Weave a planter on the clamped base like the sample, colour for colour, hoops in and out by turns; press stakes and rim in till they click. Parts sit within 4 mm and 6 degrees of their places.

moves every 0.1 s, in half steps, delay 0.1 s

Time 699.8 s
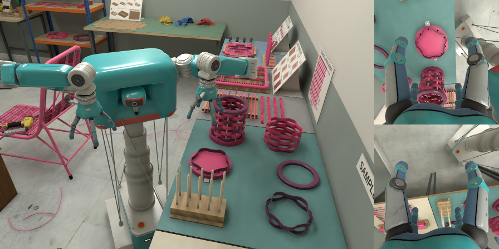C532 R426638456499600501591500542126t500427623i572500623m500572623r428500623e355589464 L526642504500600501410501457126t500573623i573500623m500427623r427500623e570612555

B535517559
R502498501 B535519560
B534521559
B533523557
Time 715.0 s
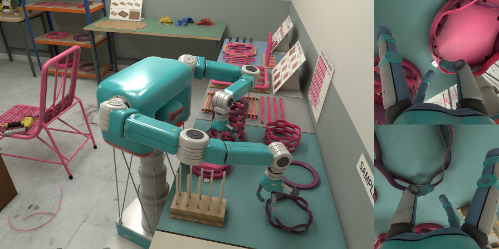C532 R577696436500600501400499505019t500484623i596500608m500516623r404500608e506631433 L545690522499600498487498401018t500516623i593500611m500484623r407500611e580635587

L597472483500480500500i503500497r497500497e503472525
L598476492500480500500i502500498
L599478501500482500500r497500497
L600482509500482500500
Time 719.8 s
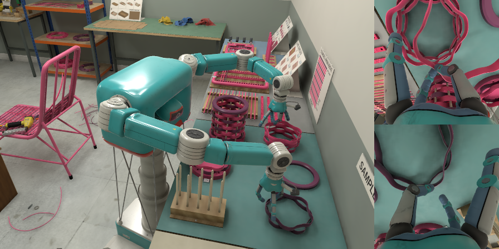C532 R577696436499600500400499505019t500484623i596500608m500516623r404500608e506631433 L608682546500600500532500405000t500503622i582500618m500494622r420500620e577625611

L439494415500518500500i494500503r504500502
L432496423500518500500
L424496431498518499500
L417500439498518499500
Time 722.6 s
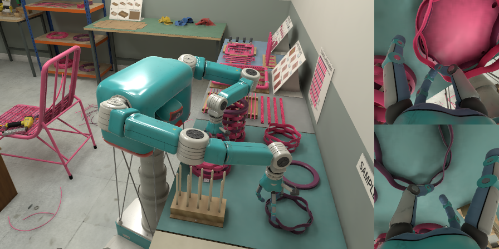C532 R577697436499600501400499505019t500484623i596500608m500516623r404500608e506631433 L533695523498600498479498402000t500504622i576500621m500494622r424500622e579638580

Lt500502500i501500500m500498500
Lt500503500m500497500
Lt500503500m500496500
Lt500508500i509500495m500493500r490500495
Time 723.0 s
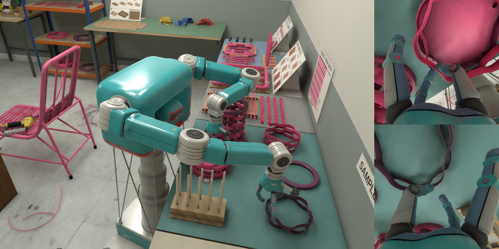C532 R577696436500600501400499505019t500484623i596500608m500516623r404500608e506631433 L533695523498600498479498402003t500508622i577500621m500491622r424500622e579638580

Li512500493r488500493
Li513500492m500496501r486500491
R498502499 L498492499t500503501i511500492m500497501r488500491
R496512494 L498478499i509500493r491500493
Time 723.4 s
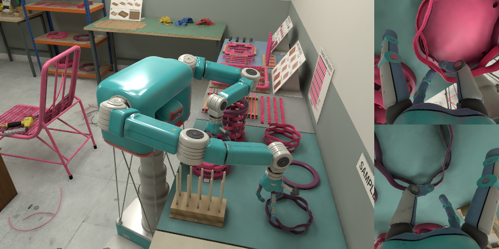C532 R577697436500600501400499505019t500484623i596500608m500516623r404500608e506631433 L533695523498600498479498402016t500514623i590500614m500486623r410500614e579638580

R495524491 L510466496r494500495
R497530492498502499500 L537460487
R497528497t500506500m500496501 L568460482501498498500
R497518501 L590468480r499500499
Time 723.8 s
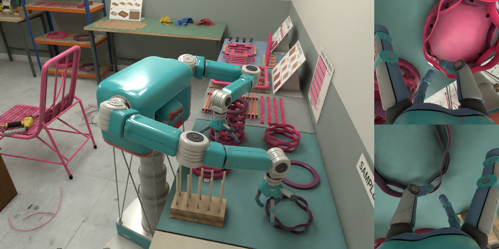C532 R576703434499600500400500506017t500485624i596500608m500516623r404500608e506635433 L542687520499600498479498402018t500516623i596500609m500485623r405500609e580632582

R499508502t500506500m500495500 L602478482500498500500
Rt500506499m500494499 L608482489
Rt500506499m500494499 L610486499500498500500
Rt500505500m500495500 L609488507501498498500
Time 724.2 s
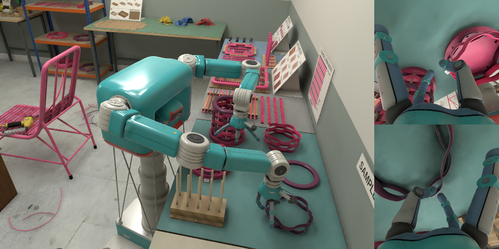C532 R577705435500600500400500506003t500493623i596500608m500510623r404500608e506635434 L565684518498600499481498402018t500516623i596500609m500485623r404500608e580629589

Rt500504500m500495500 L607490517
Rt500503498m500494497 L605492529501498498500
Rt500514490i497500503m500479485r503500503 L603494539
Rt500523480i495500504m500467469r505500504 L599496548
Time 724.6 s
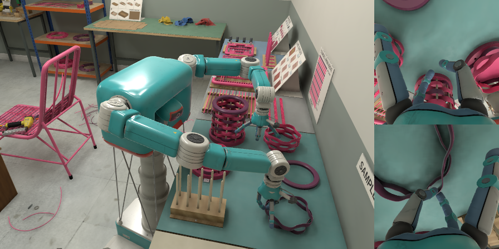C532 R577704434500600500400500506000t500495623i596500609m500506623r404500609e506635434 L588683523499600499482499402018t500516623i596500609m500485623r404500608e580628595

Rt500527476i495500504m500465464r505500504 L594498557501498498500
Rt500526477i495500504m500465465r505500504 L587500567
Ri495500504r505500504 L581500573
Rt500525478i495500504r505500504 L573500581500498500500
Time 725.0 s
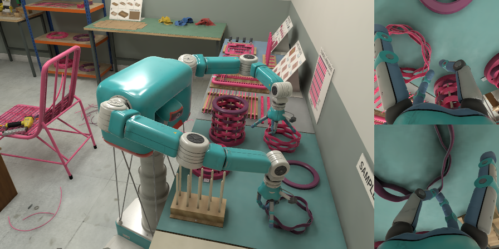C532 R577705434500600500400500506000t500497622i590500614m500506622r410500614e506635434 L608683537499600500483499402018t500516623i596500609m500485623r404500608e579627603

Ri494500504r506500504 L567502587
Ri494500504r506500504 L560504593501498498500
Ri494500504r506500504 L551508593
Ri494500503r506500503 L542512590501498498500
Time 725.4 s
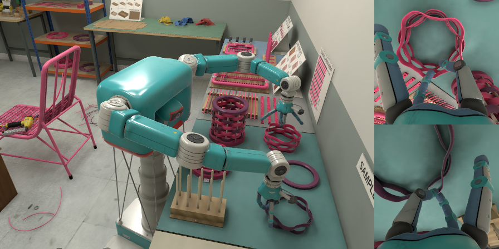C532 R577705434500600500400500506000t500497622i583500618m500506622r417500618e506635434 L622685556500600500484500401018t500516623i596500609m500485623r404500608e577627613

L528514576
L516512552
Ri496500502r504500502 L508508529
hold
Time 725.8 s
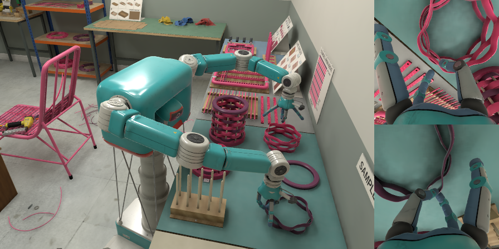C532 R577704435500600500400500506000t500497622i579500620m500506622r421500620e506635434 L626688568500600500485500401018t500516623i596500609m500485623r404500608e575628618

hold
hold
hold
R497484501 L497498501
R494470504500498500500
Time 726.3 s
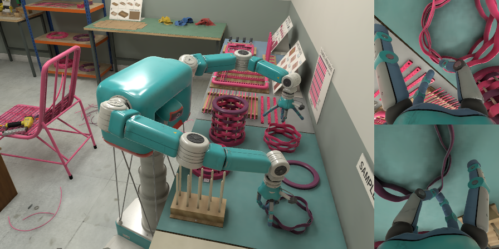C532 R576704435500600500400500506000t500497622i576500622m500506622r424500622e506635433 L627688568500600500485500401018t500516623i596500609m500485623r404500608e575628618

R481454516500490500500
R463444533500482500500
R444444549500478500500
R429452560500476500500
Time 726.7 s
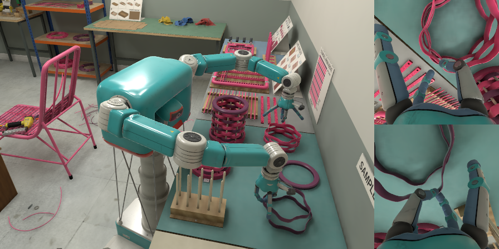C532 R571695439500600500400500497000t500497622i576500622m500506622r424500622e500627423 L626688568500600500485500401018t500516623i596500609m500485623r404500608e575628619

R422458566500474500500
R421464568502472501500
R421466568502472501500
R421470570500474500500
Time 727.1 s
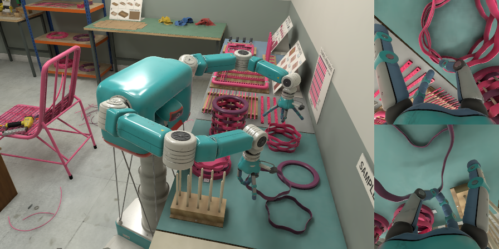C532 R555687453500600500403500477000t500497622i576500622m500506622r424500622e494620415 L626688568500600500485500401018t500516623i596500609m500485623r404500608e575628618

R421474570500474500500
R421476570500474500500e494476498
R418478571501474503500e500476504
R418482571501474503500
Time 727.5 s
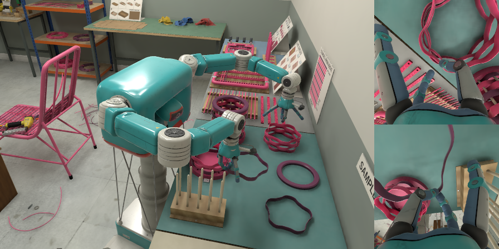C532 R538681469500600500409500459000t500497622i576500622m500506622r424500622e492615414 L626688568500600500485500401018t500516623i596500609m500485623r404500608e575628618

R418488571500472500500
R419494569500474500500
R427504564502476501500
R439516555502478501500
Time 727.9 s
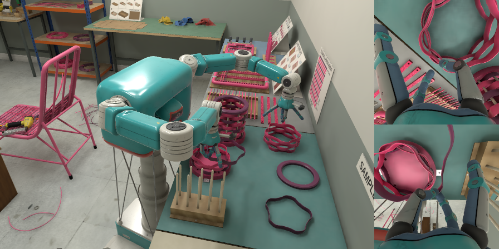C532 R520680484500600500419500442000t500497622i576500622m500506622r424500622e495614418 L626688568500600500485500401018t500516623i596500609m500485623r404500608e575628618

R460522536500484500500
R480522518500490500500
R491512505
R497502501
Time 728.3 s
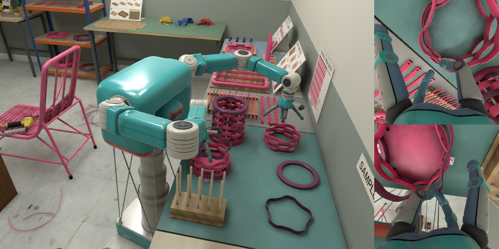C532 R513685490500600500426500433000t500497622i576500622m500506622r424500622e498617421 L626688568500600500485500401018t500516623i596500609m500485623r404500608e575628618

hold
hold
R499504497
R500512496501502498500
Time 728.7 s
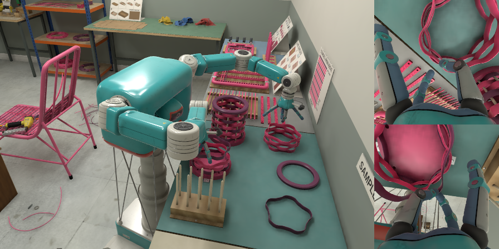C532 R513685490500600500426500433000t500497622i576500622m500506622r424500622e498617421 L626688569500600500485500401018t500516623i596500609m500485623r404500608e575628619

R501516496
R501516498503502499500
R500514500
R500510500501500498500t500520485m500471476
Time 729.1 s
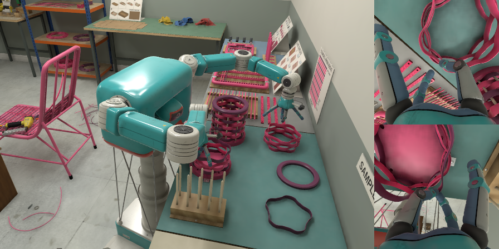C532 R514689489501600501425502434000t500497622i576500622m500506622r424500622e498620420 L626688569500600500485500401018t500516623i596500609m500485623r404500608e575628619

Rt500507496m500489494
R497502501t500499500m500501500
R498500499t500498500m500502500
Rt500497499m500503499
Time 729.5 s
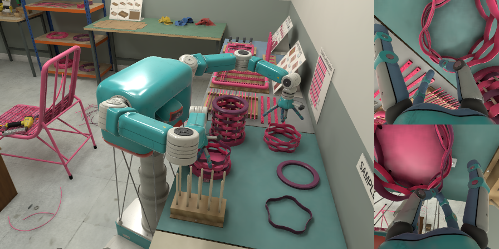C532 R514690489501600502425502434000t500495623i576500622m500507623r424500622e498621420 L626688569500600500485500401018t500516623i596500609m500485623r404500608e575628619

Rt500497499m500504499
Rt500492500i510500495m500507500r490500495
Ri515500491m500505501r485500491
Rt500495501i515500490m500504501r485500490 L498498499
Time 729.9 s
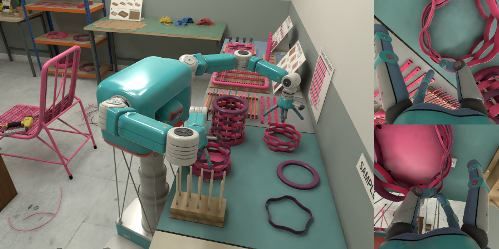C532 R514690489501600502425502434010t500489622i580500620m500512622r420500620e498621420 L626688569500600500485500401018t500516623i596500609m500485623r404500608e575628619

R499488502t500497501i511500492m500503501r489500492 L498506499
R500474500i508500494r492500494 L500516500
R514464486500506500500i505500496r495500496 L499526502
R535460471500514500500 L499530502499498502500t500497500m500502500
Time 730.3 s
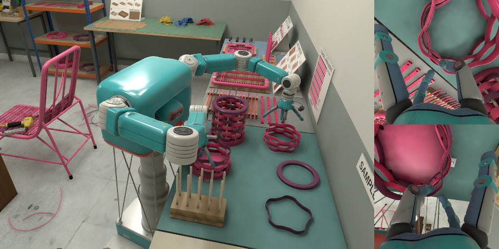C532 R514687489501600501425502434017t500485623i594500610m500515623r406500610e497618419 L627691568500600500485500401018t500516623i596500609m500485623r404500608e575629618

R558468452500522500500i501500499r499500499 L500522500t500494500m500505500
R574482439499526502500i502500498r498500498e481488482 L498512499500500500500
R581496431499526502500 L498504499t500494500m500505500
R583502432500526500500 Lt500494500m500505500
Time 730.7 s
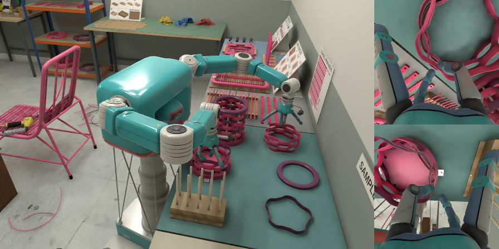C532 R528682478501600501415501448018t500485623i594500610m500515623r406500610e493615415 L626695568499600500485500401009t500510624i596500609m500488623r404500608e575631617

R581506431500526500500 Lt500494500m500505500
R581508431500526500500 Lt500495500m500506500
R582512434498526499500 Lt500498499m500506499
R582516434498526499500 Lt500490494i499500501m500515491r501500501
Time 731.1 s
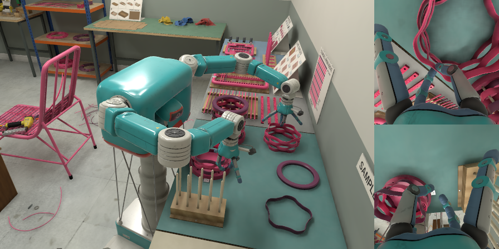C532 R546684462500600501406500466018t500484623i594500610m500516623r406500610e493619415 L627696568499600500485500401000t500505624i596500609m500492624r404500608e575631617

R580518433498526499500 Lt500479484i496500503m500528476r503500503
R580522435500526500500 Lt500471474i495500504m500537461r505500504
R580526435500526500500 Li495500504r505500504
R579530437499526497500 Lt500472476i495500504m500536463r505500504
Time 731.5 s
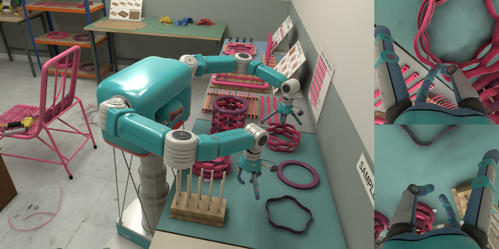C532 R564689447499600501401499485018t500484623i594500610m500516623r406500610e499625422 L627696568499600500485500401000t500503622i592500612m500494623r407500611e575631617

R565534446499522497500 Li495500504r505500504
R551536458498518499500 Li494500504r506500504
R539536468498516499500 Li494500504r506500504
R523532481498512499500 Li494500504r506500504
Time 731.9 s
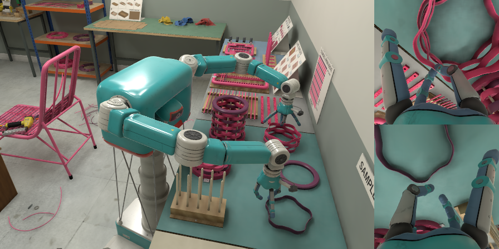C532 R577697436499600501400499501018t500484623i594500610m500516623r406500610e507632435 L627696568499600500485500401000t500503622i586500616m500494623r413500616e575631617

R510524491498508499500 Li494500503r506500503
R503510497 Li496500502r506500503
Lt500473477r505500503
Li497500501r505500503
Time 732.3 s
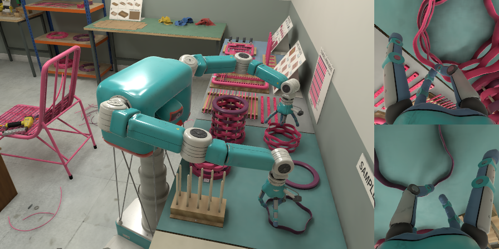C532 R580702434499600500400499506018t500484623i594500610m500516623r406500610e509635440 L627696568499600500485500401000t500503622i580500620m500494623r420500620e575631617

hold
L497494501i497500502r502500501
L497484501
L496470494
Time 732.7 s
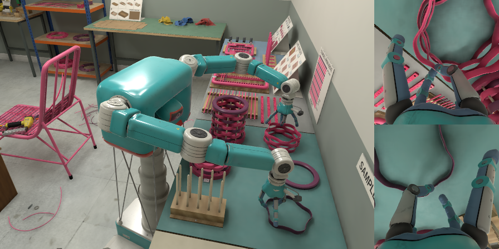C532 R580702434500600500400500506018t500484623i594500610m500516623r406500610e509635440 L626695568499600500485500401000t500503622i577500621m500494623r424500622e575631618

L488460471
L478456446i501500499r501500500
L468460425500502500500
L459466415
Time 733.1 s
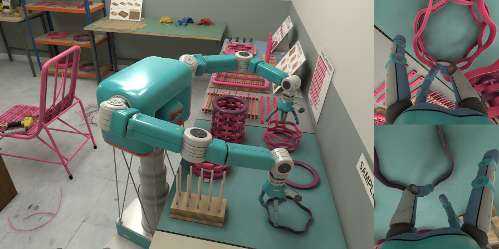C532 R580702434500600500400500506018t500484623i594500610m500516623r406500610e509635440 L623687560499600500485500401000t500503622i577500622m500494623r424500622e577628613

L448470415500502500500i499500500e513486456
Re500500500 L443474417
L437476421500502500500
L431476425
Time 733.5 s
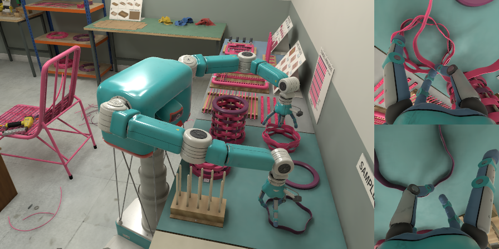C532 R580701434500600500400500506018t500484623i594500610m500516623r406500610e509635440 L612682541499600500484500401000t500503622i576500622m500494623r425500622e579625604

L422480432
L417482437498502499500
L414482446
L409484453
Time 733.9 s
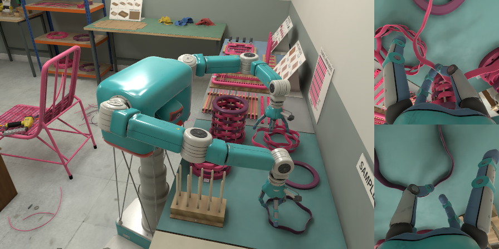C532 R580702434500600500400500506018t500484623i594500610m500516623r406500610e509635440 L595678527500600500482500402000t500503622i576500622m500494623r425500622e580624596

L403486462500502500500
L400488469
L399490479
L397490487499502502500
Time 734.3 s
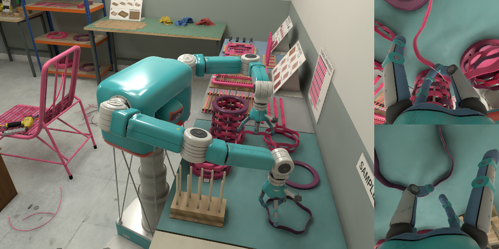C532 R580702434500600500400500506018t500484623i594500610m500516623r406500610e509635440 L575676519500600500481500402000t500503622i576500622m500494623r425500622e580623590

L395494495
L395498504
L396504512500502500500
L401508517
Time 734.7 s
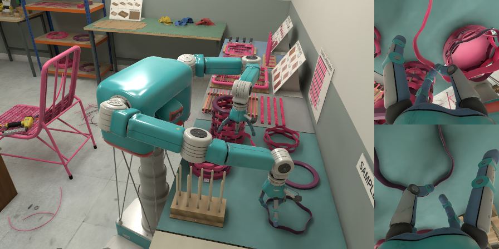C532 R580702434500600500400500506018t500484623i594500610m500516623r406500610e509635440 L552675518500600500480500402000t500503622i576500622m500494623r425500622e580624584

L413516519
L430522519
L455522516
L477516510
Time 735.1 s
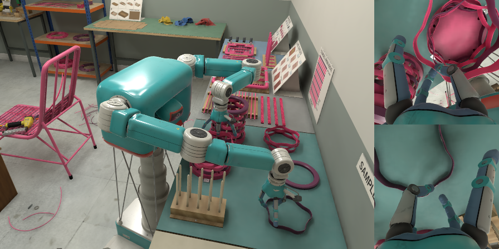C532 R580702434500600500400500506018t500484623i594500610m500516623r406500610e509635440 L535680523500600500480500402000t500503622i576500622m500494623r425500622e579627579

L490508504502502501500
hold
hold
L500504500497500501500
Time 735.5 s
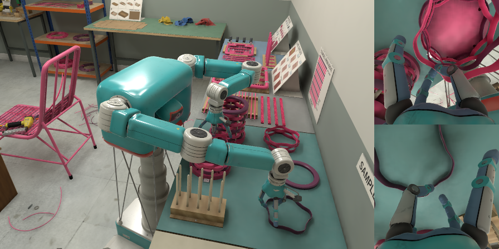C532 R580702434500600500400500506018t500484623i594500610m500516623r406500610e509635440 L533682523500600501479501402000t500503622i576500622m500494623r425500622e579628578

L500510500
L499514502497500501500
L498514499497500501500
L497512501
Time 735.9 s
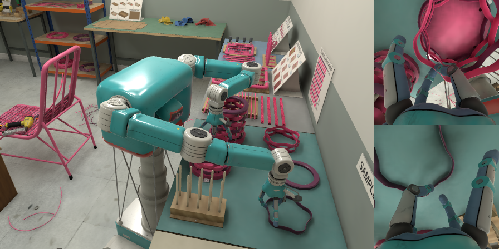C532 R580702434500600500400500506018t500484623i594500610m500516623r406500610e509635440 L533684523499600499479499402000t500503622i576500622m500494623r425500622e579630579

L497508501t500479484m500530474
L498504499t500492495m500512493
Lt500501500m500499500
L499500502t500502500m500498500
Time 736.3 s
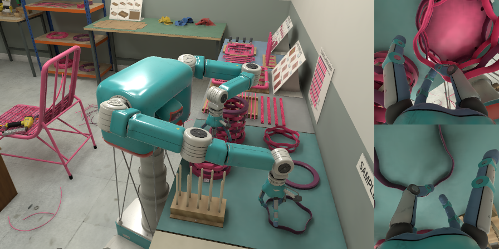C532 R580702434500600500400500506018t500484623i594500610m500516623r406500610e509635440 L533686523499600498479498402000t500504623i576500622m500493623r425500622e579631579

Lt500503500m500497500
Lt500504500m500497500
Lt500509500i510500495m500492500r490500495
Li514500492m500494500r486500492
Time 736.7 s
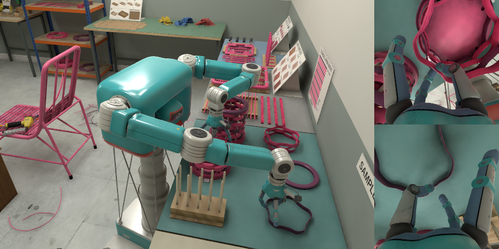C532 R580702434500600500400500506018t500484623i594500610m500516623r406500610e509635440 L533686523499600498479498402004t500508623i576500622m500490623r425500622e579631580

Lt500505500i515500490m500496500r484500490
Li511500492
L498492499t500501500i508500494m500499500r492500494
L497482501r494500496
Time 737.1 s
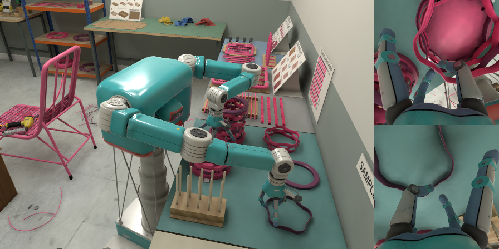C532 R580702434500600500400500506018t500484623i594500610m500516623r406500610e509635440 L533686523499600499479498402016t500514623i592500612m500486623r409500613e579631580

L510470497500498500500i503500497m500499500
L533462487500492500500
L559462481500488500500i501500499
L582472479500484500500r498500498
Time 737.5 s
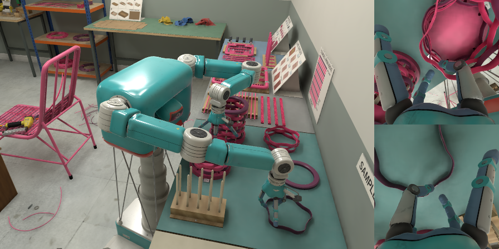C532 R580702434500600500400500506018t500484623i594500610m500516623r406500610e509635440 L538680521499600498483498402017t500515623i595500609m500485623r405500610e580627582

L596482480500482500500
L604488488500482500500
L605492496501482498500
L603496506501480498500
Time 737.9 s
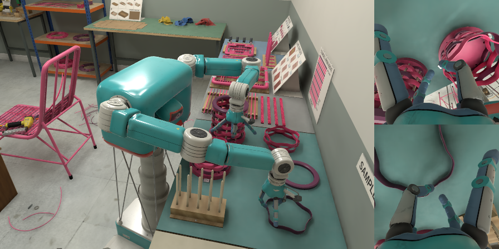C532 R580702434500600500400500506018t500484623i594500610m500516623r406500610e509635440 L560677517498600499496499400017t500515623i596500608m500485623r405500610e580625588

L600500518501480498500
L600502529500482500500
L597504538500482500500
L590506549501482498500
